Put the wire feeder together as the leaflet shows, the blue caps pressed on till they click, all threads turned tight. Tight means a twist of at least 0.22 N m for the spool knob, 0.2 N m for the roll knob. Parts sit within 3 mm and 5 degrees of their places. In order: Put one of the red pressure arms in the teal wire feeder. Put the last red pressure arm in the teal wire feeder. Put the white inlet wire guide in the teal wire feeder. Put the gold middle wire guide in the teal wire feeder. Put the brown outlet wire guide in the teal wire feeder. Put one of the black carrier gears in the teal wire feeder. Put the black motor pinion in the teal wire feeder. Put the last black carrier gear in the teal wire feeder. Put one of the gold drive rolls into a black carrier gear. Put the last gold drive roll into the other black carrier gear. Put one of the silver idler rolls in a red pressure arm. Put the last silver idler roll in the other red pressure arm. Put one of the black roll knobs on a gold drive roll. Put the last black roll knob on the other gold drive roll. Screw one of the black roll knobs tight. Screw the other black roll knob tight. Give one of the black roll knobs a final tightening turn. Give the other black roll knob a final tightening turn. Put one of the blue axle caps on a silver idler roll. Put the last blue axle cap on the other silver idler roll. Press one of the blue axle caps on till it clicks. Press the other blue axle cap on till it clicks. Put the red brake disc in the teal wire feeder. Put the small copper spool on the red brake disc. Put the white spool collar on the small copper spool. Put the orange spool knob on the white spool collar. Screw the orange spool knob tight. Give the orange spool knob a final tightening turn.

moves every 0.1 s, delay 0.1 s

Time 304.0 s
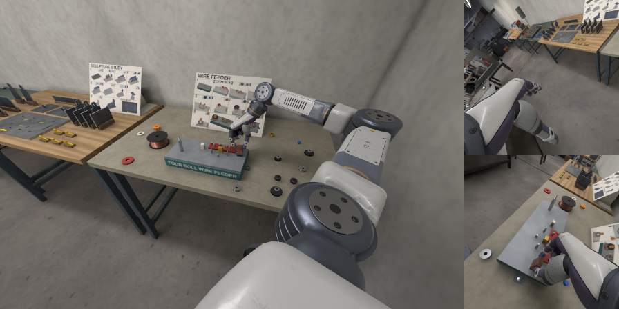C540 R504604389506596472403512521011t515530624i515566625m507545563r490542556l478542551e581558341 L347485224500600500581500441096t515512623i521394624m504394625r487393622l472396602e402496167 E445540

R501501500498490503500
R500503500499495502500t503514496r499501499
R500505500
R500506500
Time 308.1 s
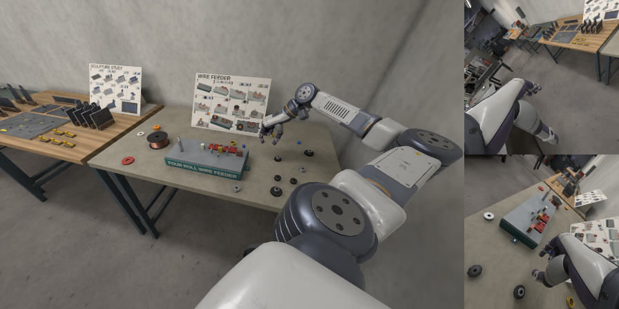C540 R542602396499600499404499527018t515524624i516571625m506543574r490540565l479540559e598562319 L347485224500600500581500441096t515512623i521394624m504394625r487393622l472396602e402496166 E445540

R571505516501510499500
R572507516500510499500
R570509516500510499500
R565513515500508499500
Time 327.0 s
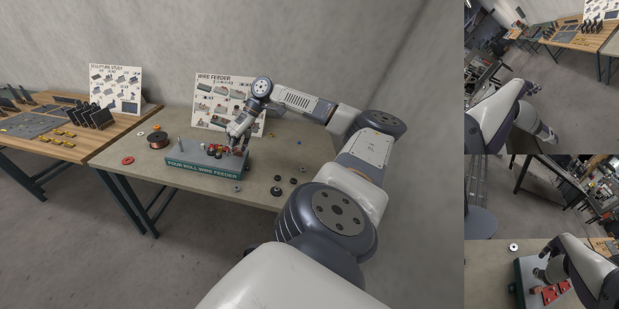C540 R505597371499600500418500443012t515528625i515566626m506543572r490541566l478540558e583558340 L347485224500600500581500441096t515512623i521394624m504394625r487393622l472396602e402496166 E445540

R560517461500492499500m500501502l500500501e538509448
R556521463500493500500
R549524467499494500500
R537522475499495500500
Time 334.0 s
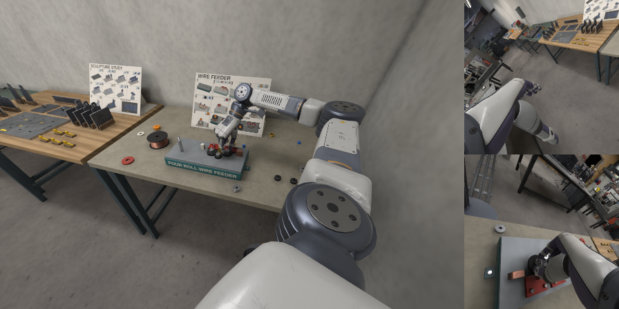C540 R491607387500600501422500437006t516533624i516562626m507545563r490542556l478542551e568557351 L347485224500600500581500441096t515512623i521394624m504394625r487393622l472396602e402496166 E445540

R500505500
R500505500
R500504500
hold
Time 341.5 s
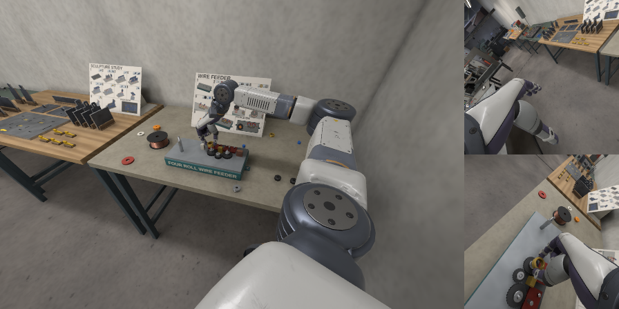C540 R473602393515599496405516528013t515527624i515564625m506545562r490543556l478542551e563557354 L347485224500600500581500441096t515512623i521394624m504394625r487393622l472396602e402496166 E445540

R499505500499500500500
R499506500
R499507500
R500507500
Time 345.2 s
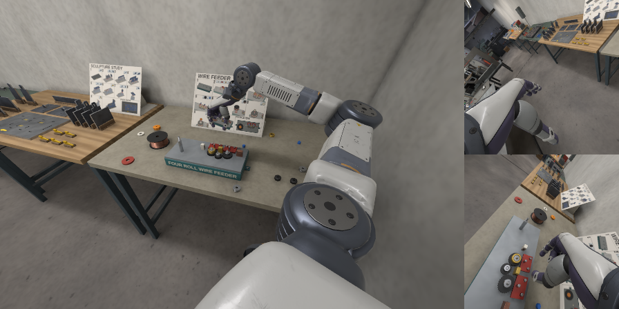C540 R485583400499600499413500549021t515522624i515572625m506543574r490541565l479540559e574556348 L347485224500600500581500441096t515512623i521394624m504394625r487393622l472396602e402496166 E445540

R555475538500520499500e510504494
R558483540500521499500e509503494
R558493541500521499500e509501494
R559501541500522499500e508501494
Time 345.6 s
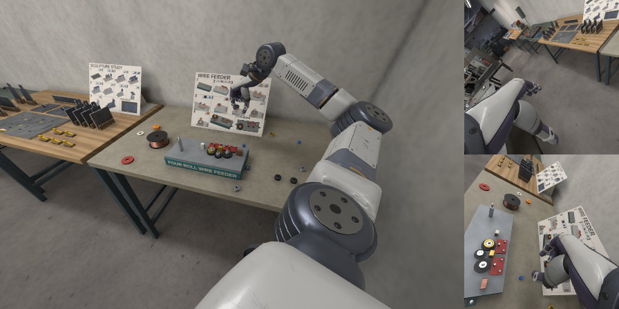C540 R510573417499600499432500574021t515522624i515572625m506543574r490540566l479540559e578556344 L347484224500600500581500441096t515512623i521394624m504394625r487393622l472396602e403495167 E445540

R558510540501522499500e507502495
R557517540501521499500e506501496
R554527539501520500500e505501496
R551535536500520500500e504500497
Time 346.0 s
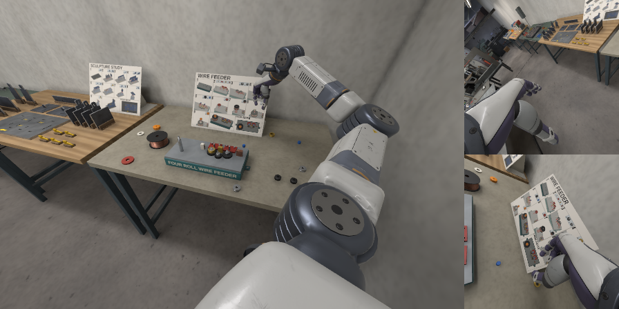C540 R532579432499600499456500590021t515522624i515572625m506543574r490540566l479540559e580557342 L347485224500600500581500441096t515512623i521394624m504394625r487393622l472396602e402496167 E445540

R546545532500519499500e503501498
R539552528501518499500e501501500
R529556521501515499500e501501500
R519555514501512499500e500500501
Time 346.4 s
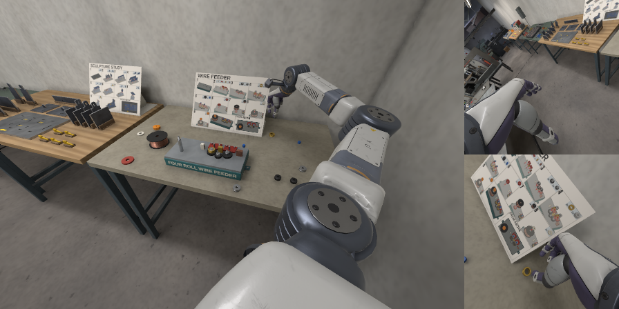C540 R548598443500600499479501598021t515522624i515572625m506543574r490540566l479540559e581557342 L347484224500600500581500441096t515512623i521394624m504394625r487393622l472396602e403495167 E445540

R510545508501508499500e499500502
R504533503500505500500e498500502
R501520501e499500501
R500512500e499500501
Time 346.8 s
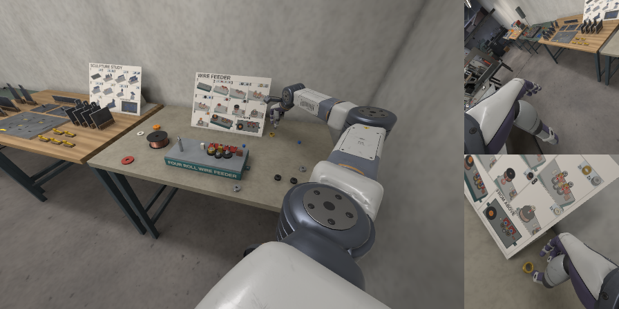C540 R551612445500600499487501599021t515522624i515572625m506543574r490540566l479540559e580557343 L347484224500600500581500441096t515512623i521394624m504394625r487393622l472396602e403495167 E445540

R500507500e500500500
Re500500500
hold
hold
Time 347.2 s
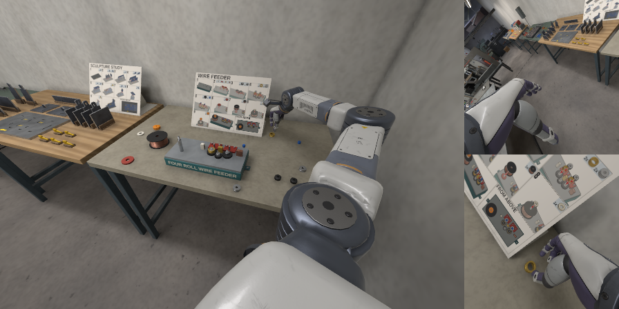C540 R551614445500600499487500599021t515522624i515572625m506543574r490540566l479540559e580557343 L347485224500600500581500441096t515512623i521394624m504394625r487393622l472396602e402495167 E445540

R500500500
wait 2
R500509499501501500500t500498500i500502500
R500518499
R500524499t500498500
R500522500
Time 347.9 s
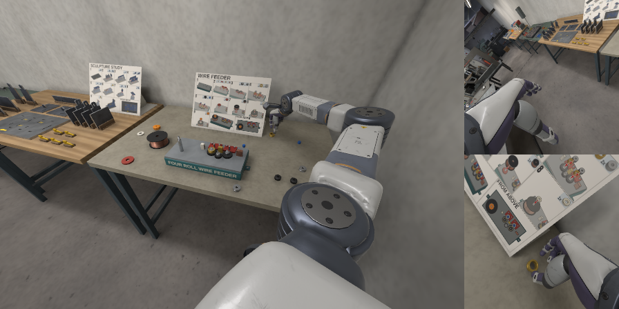C540 R551619445500600500487500599024t515520624i515574626m506543574r490540566l479540559e579557343 L347485224500600500581500441096t515512623i521394624m504394625r487393622l472396602e402495167 E445540

R500517499
R500510499
R500505500
hold
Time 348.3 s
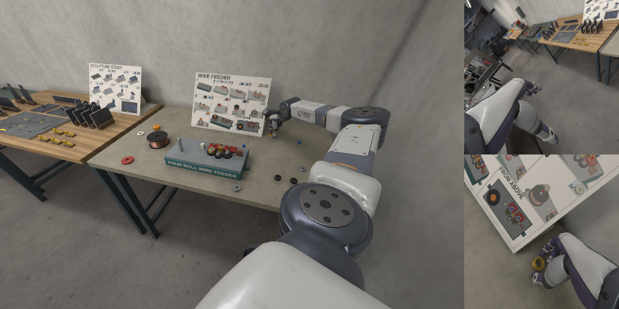C540 R551624444500600500488500599024t515520624i515574626m506543574r490540566l479540559e579557344 L347485224500600500581500441096t515512623i521394624m504394625r487393622l472396602e402495167 E445540

R500500500
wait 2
Rt500505500i500494500
hold
Rt500505500i500494500
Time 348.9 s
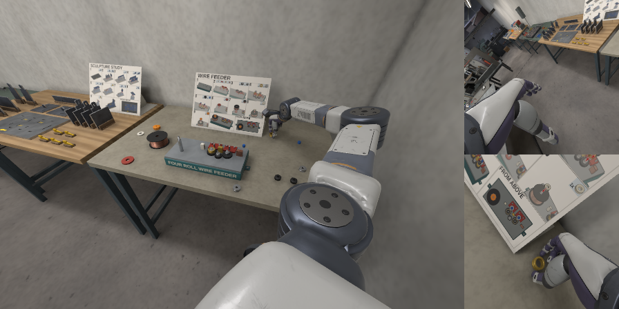C540 R551624444500600500488500599020t515522624i515571626m506543574r490540566l479540559e579557344 L347485224500600500581500441096t515512623i521394624m504394625r487393622l472396602e402495167 E445540

Rt500504500i500494500
Rt500504500i500494500
Rt500501500i500498500
Rt501509498i502490497m500500499r500500499l500500499
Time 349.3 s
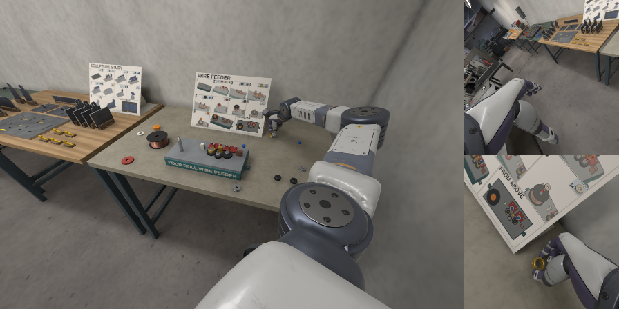C540 R551624444500600500488500599015t515525625i515567626m506543574r490540566l479540559e579557344 L347485224500600500581500441096t515512623i521394624m504394625r487393622l472396602e403495167 E445540

Rt502519495i503482494m500500497r500500497l500500497
Rt503524492i504477491
Ri503478492m500500497r500500497
R500493500500499499500t503525492i503477492m500500497r500500497l501501498
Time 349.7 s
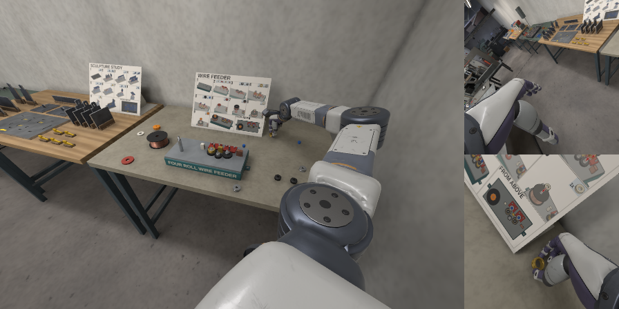C540 R551624444500600500488500599012t515527624i516565625m507543571r490540563l478540556e579557344 L347485224500600500581500441096t515512623i521394624m504394625r487393622l472396602e402495167 E445540

R500481500500498499500m500500497l501501498
R497463498499495500500m500500497r500500497l501501498
R494447495498491500500
R489437490498487500500i503476491m500500497r500501497l500500498
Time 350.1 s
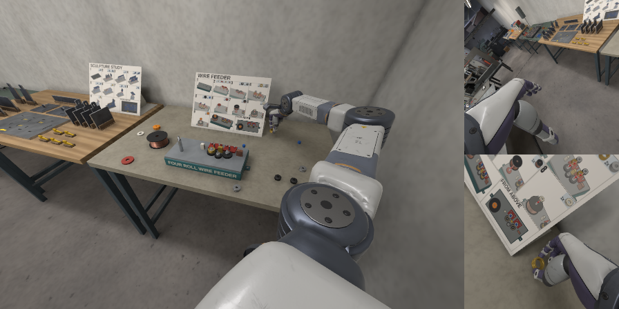C540 R550612444500600499481501598012t515527624i516565625m507543568r490540560l479541554e580556342 L347485224500600500581500441096t515512623i521394624m504394625r487393622l472396602e402495167 E445540

R483434484498484500500e503502498 Le500500499
R476437478498482499500m500500497r500501498l500500498e500503500
R470442473497480499500
R464448467497479499500
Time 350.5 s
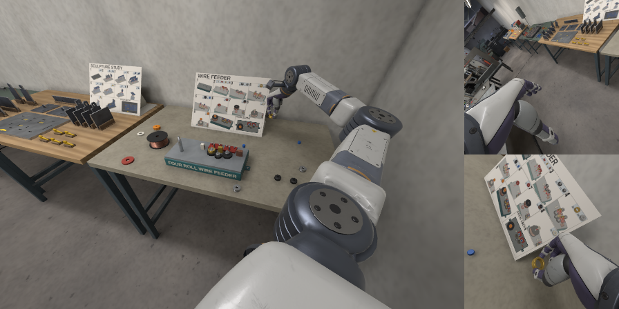C540 R542588436502600497459503591012t515527624i515565625m507544564r490541557l479541552e581557342 L347485224500600500581500441096t515512623i521394624m504394625r487393622l472396602e402496167 E445540

R459455462497478499500m500501499r500501499l500501499
R454464458497478498500
R451473455497478498500
R448482453497478498500m500501499r499501499
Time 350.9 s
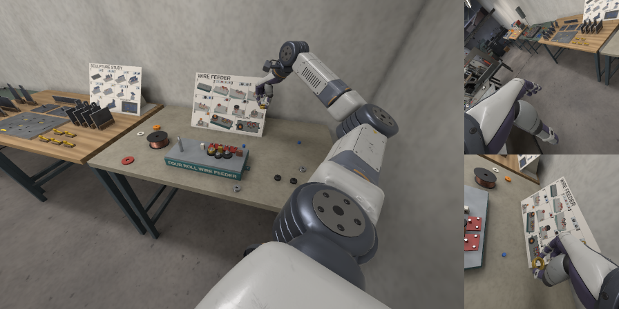C540 R525573420505600495435507575013t515527624i515565625m507544563r490542556l478542551e579556343 L347485224500600500581500441096t515512623i521394624m504394625r487393622l472396602e402496167 E445540

R446492451497478498500
R446504451497479498500
R448516452497479498500
R452529456497480498500
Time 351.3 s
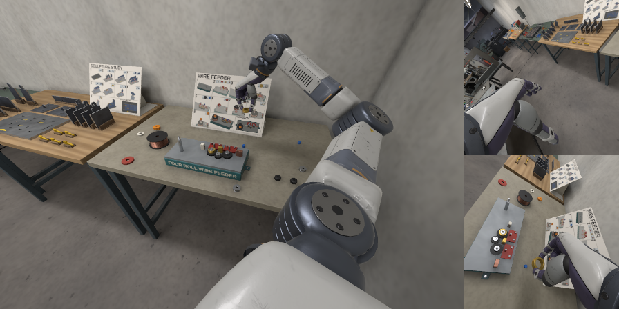C540 R505572402510599495416511554013t515527624i515565625m507545562r490543556l478542551e577556345 L347485224500600500581500441096t515512623i521394624m504394625r487393622l472396602e402496167 E445540

R457543460497482498500
R466552469498484498500
R476555478498487499500
R486548487499490500500
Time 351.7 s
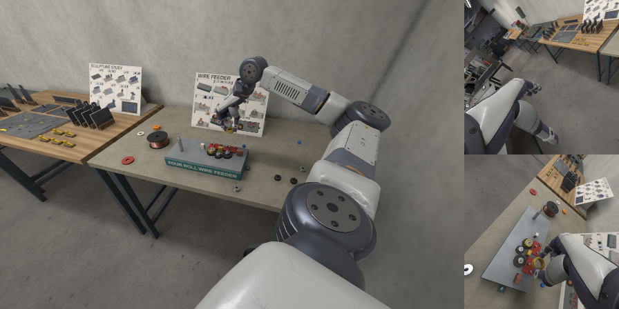C540 R492590389515599495407515533013t515527624i515565625m507545562r490543556l478542551e577556345 L347485224500600500581500441096t515512623i521394624m504394625r487393622l472396602e403496167 E445540

R493537493499494500500
R497524497
R499515499
R500509500
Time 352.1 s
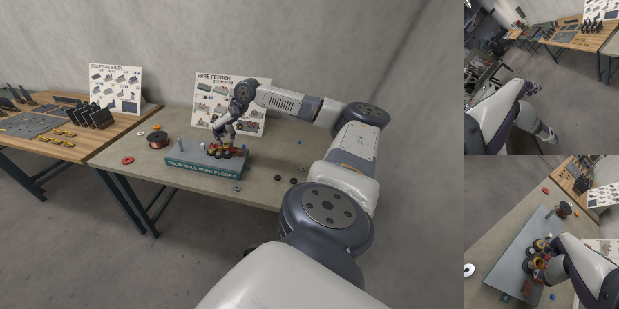C540 R490601388515599496405516528013t515527624i515565625m507545562r490543556l478542551e577556345 L347485224500600500581500441096t515512623i521394624m504394625r487393622l472396602e402496167 E445540

hold
R500501500
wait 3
R500501500
R500504500
